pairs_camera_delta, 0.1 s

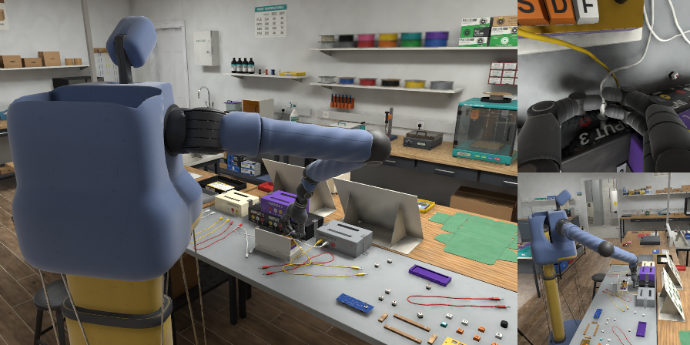R 151 294 1943, -21 81 55, -62 -54 56, 1, tips 0 -14 158, 15 6 159, -15 13 160. Base. Camera 890, -1 -95 -30

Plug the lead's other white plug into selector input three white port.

position x=+0 y=+0 z=+0 rotation rx=+0.0 ry=+0.1 rz=+0.1 grip=+15 thumb thumb_x=+0 thumb_y=-7 thumb_z=+1 index index_x=+0 index_y=+14 index_z=+2 middle middle_x=+0 middle_y=+6 middle_z=+0 | base forward=+0 left=+0 turn_left=+0.0
